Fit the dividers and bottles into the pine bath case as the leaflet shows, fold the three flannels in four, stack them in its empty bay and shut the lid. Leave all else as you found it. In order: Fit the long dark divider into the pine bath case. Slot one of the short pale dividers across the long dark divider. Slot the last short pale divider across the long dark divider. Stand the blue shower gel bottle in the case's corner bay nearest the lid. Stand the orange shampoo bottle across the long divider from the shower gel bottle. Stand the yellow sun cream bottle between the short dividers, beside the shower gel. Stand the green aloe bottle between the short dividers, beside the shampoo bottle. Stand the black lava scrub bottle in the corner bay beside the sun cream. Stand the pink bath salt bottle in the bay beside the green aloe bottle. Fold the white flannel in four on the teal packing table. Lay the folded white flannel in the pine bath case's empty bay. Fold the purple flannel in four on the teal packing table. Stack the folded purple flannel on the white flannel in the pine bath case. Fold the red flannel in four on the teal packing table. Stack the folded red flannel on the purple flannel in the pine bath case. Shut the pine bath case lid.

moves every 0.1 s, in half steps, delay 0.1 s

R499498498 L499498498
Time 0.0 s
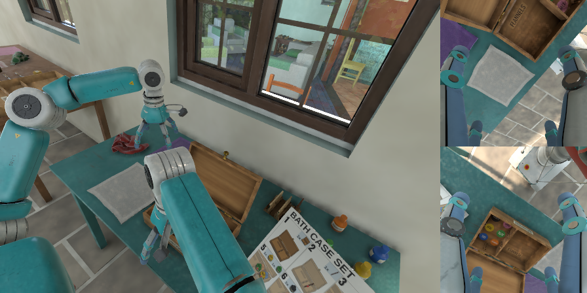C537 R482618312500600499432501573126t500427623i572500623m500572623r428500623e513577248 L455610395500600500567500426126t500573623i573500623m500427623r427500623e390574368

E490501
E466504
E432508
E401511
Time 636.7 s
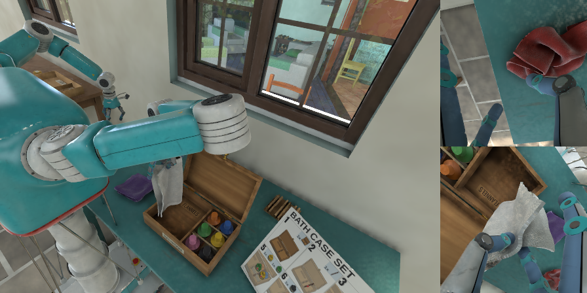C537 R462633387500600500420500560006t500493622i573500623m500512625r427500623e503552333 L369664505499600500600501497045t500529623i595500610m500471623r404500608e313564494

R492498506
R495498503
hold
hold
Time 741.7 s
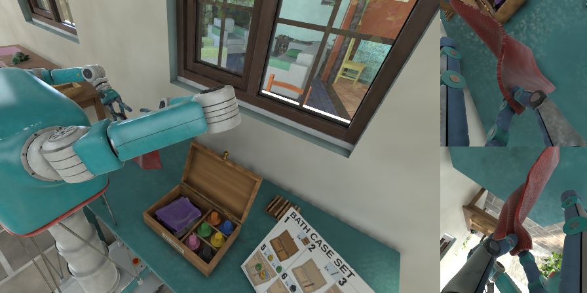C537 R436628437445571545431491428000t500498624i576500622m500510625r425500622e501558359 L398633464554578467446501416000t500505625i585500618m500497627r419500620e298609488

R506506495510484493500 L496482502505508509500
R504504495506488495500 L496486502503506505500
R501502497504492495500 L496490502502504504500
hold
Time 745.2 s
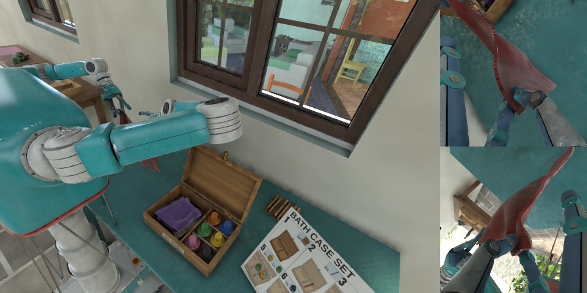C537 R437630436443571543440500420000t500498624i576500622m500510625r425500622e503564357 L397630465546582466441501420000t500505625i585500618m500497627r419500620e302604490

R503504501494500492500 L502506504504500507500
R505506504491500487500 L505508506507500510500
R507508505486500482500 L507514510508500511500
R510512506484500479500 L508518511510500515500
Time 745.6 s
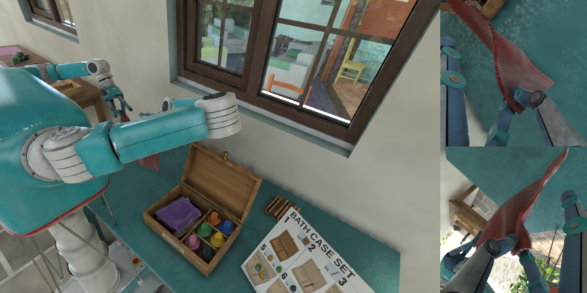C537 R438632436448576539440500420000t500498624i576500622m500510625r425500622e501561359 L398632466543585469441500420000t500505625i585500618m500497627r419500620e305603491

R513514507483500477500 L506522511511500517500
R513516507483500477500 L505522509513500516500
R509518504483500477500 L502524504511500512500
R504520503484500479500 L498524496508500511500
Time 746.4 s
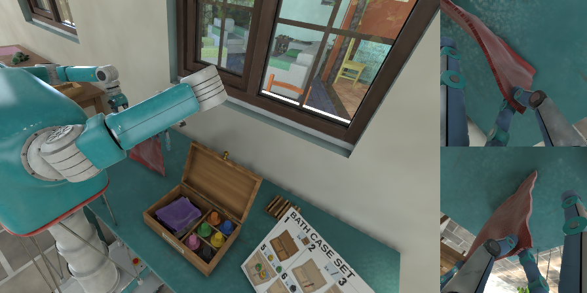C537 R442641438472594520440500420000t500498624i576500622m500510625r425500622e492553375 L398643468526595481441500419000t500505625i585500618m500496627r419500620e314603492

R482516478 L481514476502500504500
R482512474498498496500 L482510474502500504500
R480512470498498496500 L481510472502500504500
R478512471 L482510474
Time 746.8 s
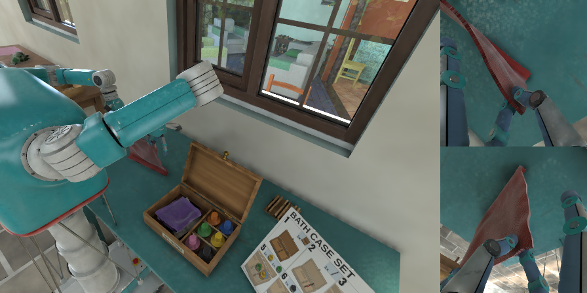C537 R439645433476596517441500420000t500498624i576500622m500510625r425500622e489552378 L395646463524596482441500419000t500505625i585500618m500496627r419500620e312605491

R477512474499500498500 L480512474
R479512473 L482514474
R481516472 L483516475
R482518474 L483516475
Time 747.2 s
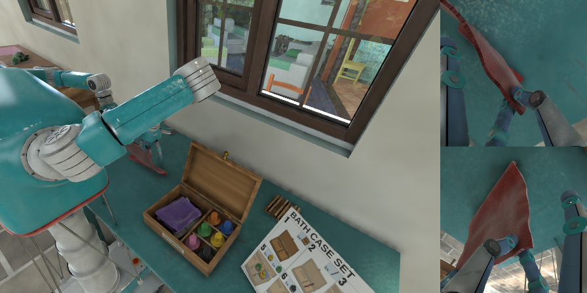C537 R434648427478596516441500419000t500498624i576500622m500510625r425500622e487551380 L391649458523596483441500419000t500505625i585500618m500497627r418500620e310607491

R480518474 L483516475
R480518474 L483518475
R482520474 L483518477501500502500
R483520475 L483516477
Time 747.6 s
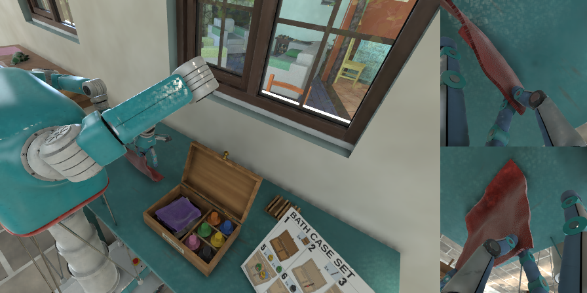C537 R430653422477596516441500419000t500498624i576500622m500510625r425500622e486552382 L387653453523596483441500419000t500505625i585500618m500496627r418500620e308609489

R483518477 L483516477
R483516477 L484516479
R485514481 L486512482
R488510486 L490510485
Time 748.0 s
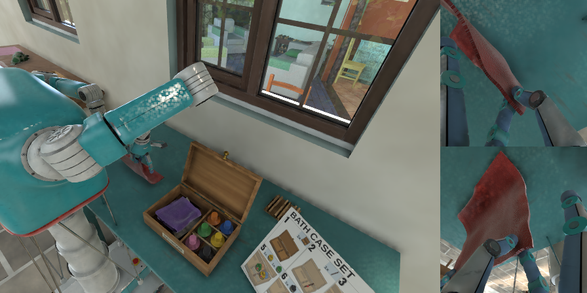C537 R427657417477596516441500419000t500498624i576500622m500510625r425500622e486556384 L384657449522596483441500419000t500505625i585500618m500496627r418500620e306612488

R493506490 L493506490
R496502493e496502505 L495502496
hold
L499498498
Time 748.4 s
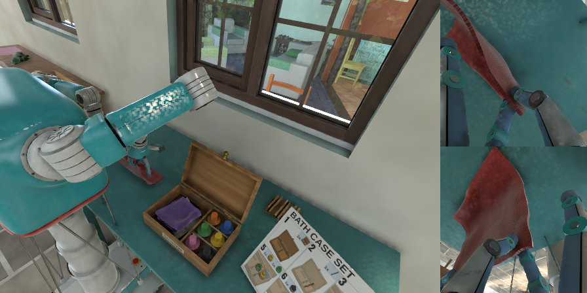C537 R425659415477596516441500419000t500498624i576500622m500510625r425500622e486559385 L382659447522596483441500419000t500505625i585500618m500497627r418500620e305614487

hold
hold
E500501
E498515
E494541
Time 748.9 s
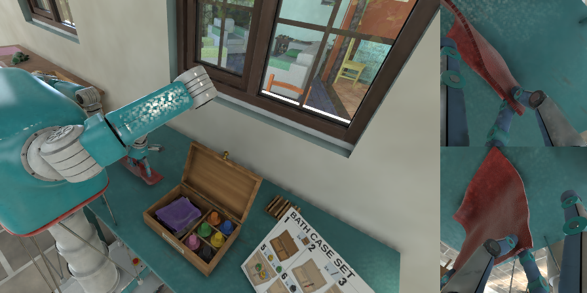C537 R425659415477596516441500419000t500498624i576500622m500510625r425500622e486558385 L382659446522596483441500419000t500505625i585500618m500496627r418500619e305614487

E491568
E489581
E491571
hold
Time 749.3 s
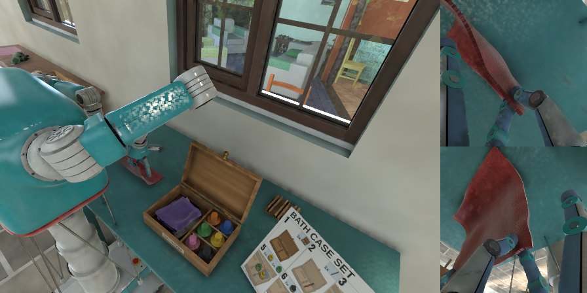C537 R425659415477596516441500419000t500498624i576500622m500510625r425500622e486558385 L382659446522596483441500419000t500505625i585500618m500497627r418500619e305614487

hold
hold
hold
hold
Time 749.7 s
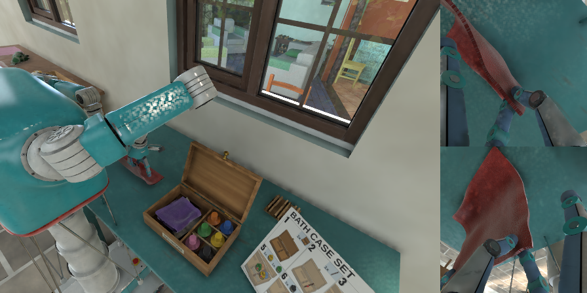C537 R425659415477596516441500419000t500498624i576500622m500510625r425500622e486558385 L382659446522596483441500419000t500505625i585500618m500496627r418500619e305614487

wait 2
R496500498 L498500497
R494502494 L494502494
R492506491500502500500 L491506489499500498500
R490510487 L489510486
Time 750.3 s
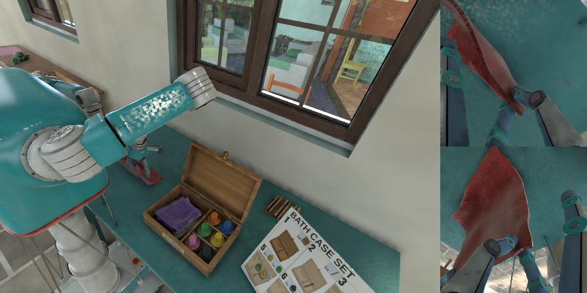C537 R425660414477596516441500419000t500498624i576500622m500510625r425500622e486559385 L382660446522596483441500419000t500505625i585500618m500496627r417500619e305614487

R487516482 L487516482
R485520479503500501500 L484520477499502498500
R481522476 L480522474
R480524474501500502500 L480524474499500498500
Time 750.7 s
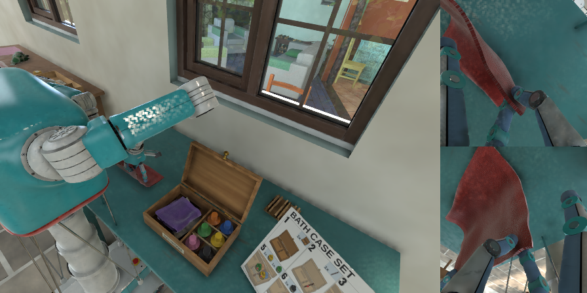C537 R422664410477596517440500420000t500498624i576500622m500510625r425500622e487565385 L379664442524596482440500420000t500505625i585500618m500496627r417500619e303617486

R482524473501500502500 L480524474499500498500
R483522475e504538502 L481522476
R486516480503500501500e498532504 L486516480
R489512486 L488512484499500498500
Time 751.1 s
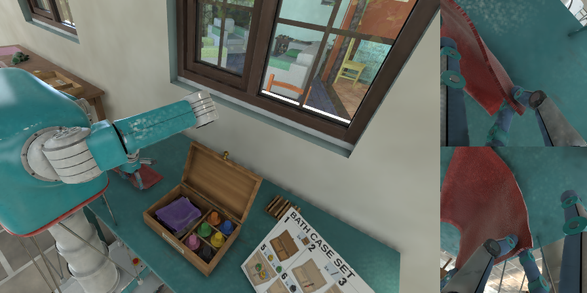C537 R418669405476595518440500420000t500498624i576500622m500510625r425500622e489575386 L375670437524595482440500420000t500505625i585500618m500496627r417500619e299621483

R492508491 L491508489
R495506491 L494504494
hold
R499498498 L499500498
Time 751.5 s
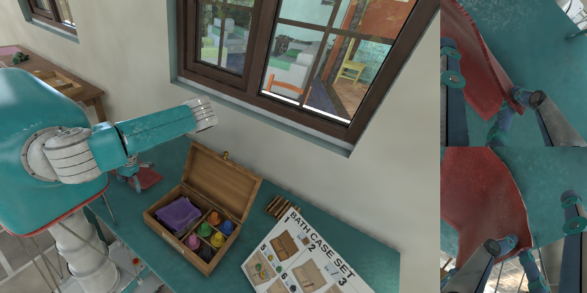C537 R417671403476595518440500420000t500498624i576500622m500510625r425500622e489579386 L374671435525595482440500420000t500505625i585500618m500496627r417500619e297622481

L499498498
hold
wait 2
R498500497 L498500497
R496502493 L494502494
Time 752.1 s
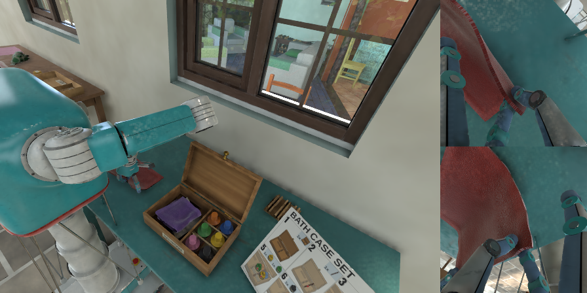C537 R417671404476595518440500420000t500498624i576500622m500510625r425500622e489579386 L374671435525595482440500420000t500505625i585500618m500496627r417500619e297623481

R490504487 L491502489501500502500
R485506483 L486504485
R482508478497500499500 L481510479502500503500
R480510474 L477512477
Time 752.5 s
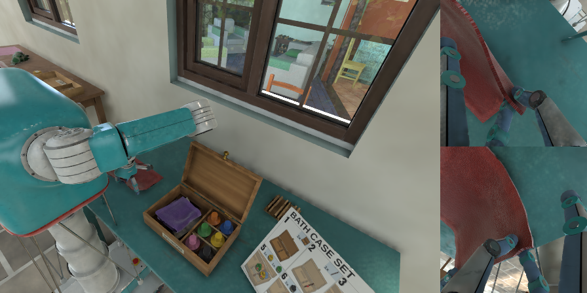C537 R415673401476595518440500420000t500498624i576500622m500510625r425500622e488582386 L372672433525595482441500420000t500505625i585500618m500496627r417500619e297624480

R481512476499500498500e490524511 L480510477502500503500
R484510481499500498500e488518512 L484508481
R490504487e492514507 L489506486501502502500e485532471
R494502490499500498500 L491502493e476546456
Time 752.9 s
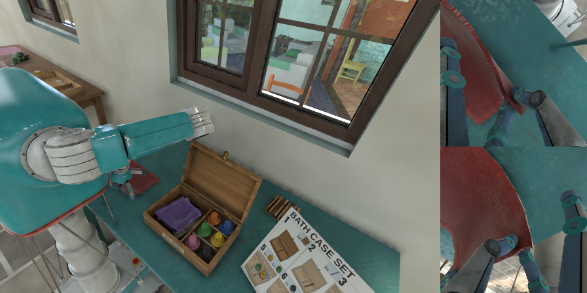C537 R411675397477596517440500420000t500498624i576500622m500510625r425500622e486587388 L368675429523596483441500420000t500505625i585500618m500496627r417500619e295627478

L495500496e482532466
hold
L500498500
hold
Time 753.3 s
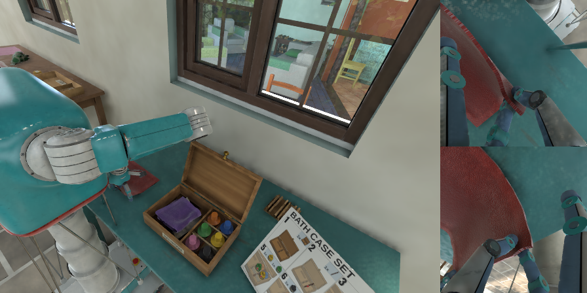C537 R410676396478596517440500420000t500498624i576500622m500510625r425500622e486589388 L367676428522596484440500420000t500505625i585500618m500496627r417500619e292633472

hold
hold
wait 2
R501498502 L501498502
R502498503498500501500 L502496503499500503500
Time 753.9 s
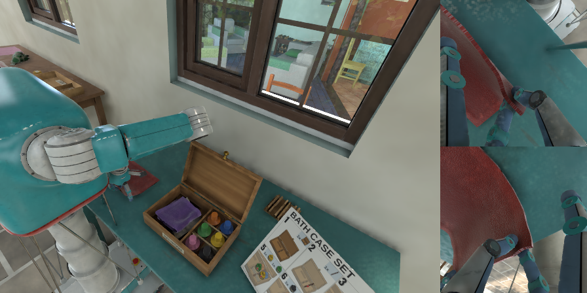C537 R410676396477596516440500420000t500498624i576500622m500510625r425500622e486589388 L367676428522596483440500420000t500505625i585500618m500496627r417500619e292633472

R505496509496498500500 L505496509498500504500
R510496513494498501500 L510494513499500505500
R514496520491498501500 L513494518497500506500
R515496521491500501500 L516494523496500509500
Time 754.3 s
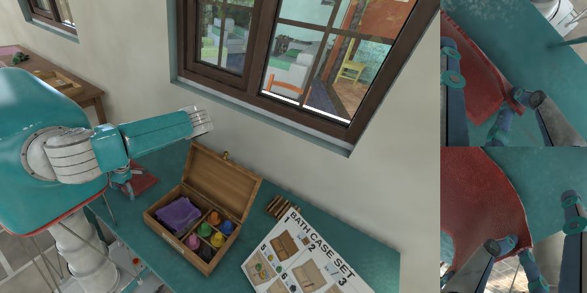C537 R412676397477596514441497419000t500498624i576500622m500510625r425500622e486586389 L368675430520596483440498420000t500505625i585500618m500496627r417500619e294632473

R515494526489498502500 L516496528494500510500
R516494528488498503500e486454515 L516496528494502510500e513492511
R517496529488498503500e481454518 L519496528494502510500e525490515
R519498528488498503500e480460517 L519498528493502511500e531490517
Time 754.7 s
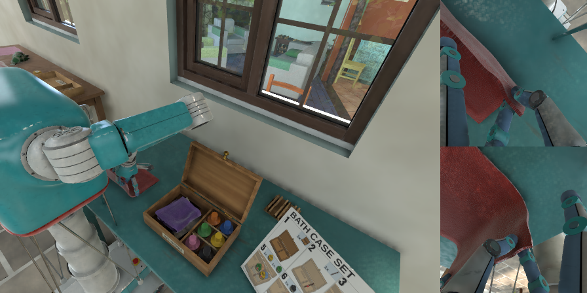C537 R415675403475597506442490419000t500498624i576500622m500510625r425500622e484578391 L372675435513597479440491420000t500505624i585500618m500496627r417500619e299630476

R521500527486498504500 L519500528491502512500
R521502527486498504500 L519500528492502514500
R518504527486498504500 L518504527492502514500
R520506526484498505500 L520506526491502512500
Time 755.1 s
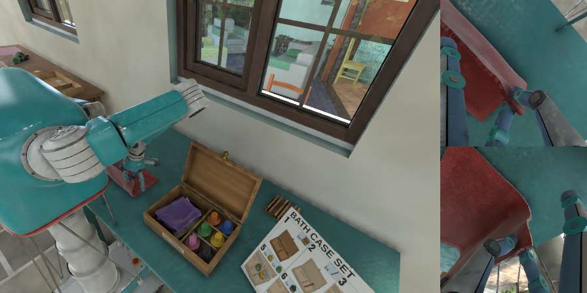C537 R420676409473596496443481420000t500498624i576500622m500510625r425500622e480571394 L376675441504596473440481422000t500505624i585500618m500496627r417500619e305628479

R520506526484498505500 L520508526491500512500
R520506526484498505500 L520508526491502512500m500540468
R519508524483498507500 L518510527489502513500
R519512524483498507500 L517510525490502515500
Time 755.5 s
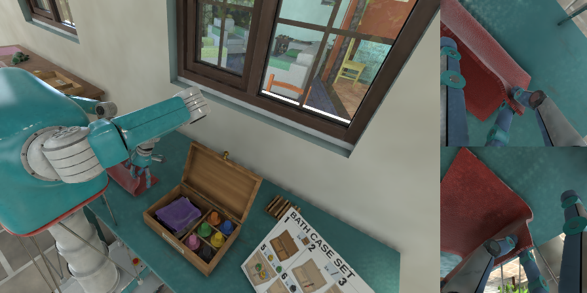C537 R424677415470594485445470422000t500498624i576500622m500510625r425500622e482577392 L380677447494594467442470425000t500505624i585500618m500496627r417500619e312627481

R519514524483496507500 L517512525490502515500
R518514522483496507500 L517514525489502513500
R518516522483498507500 L516516523488502514500
R516518523484498505500 L515518521488502514500
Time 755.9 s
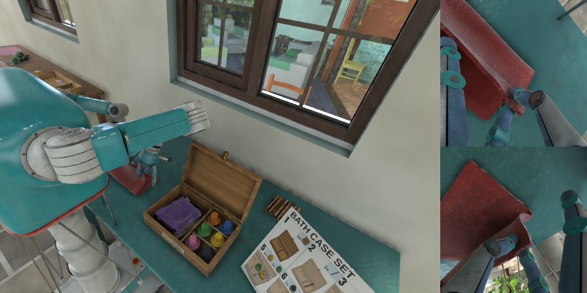C537 R428681420465590472449457426000t500498624i576500622m500510625r425500622e483587391 L384680452484590459444458428000t500504624i585500618m500496627r417500619e320627481

R517518520484498505500 L515518521489502513500
R514516520485498506500 L514516520491502512500
R511514514487498505500 L511512514492502510500
R509510511491498505500 L507510512493502509500
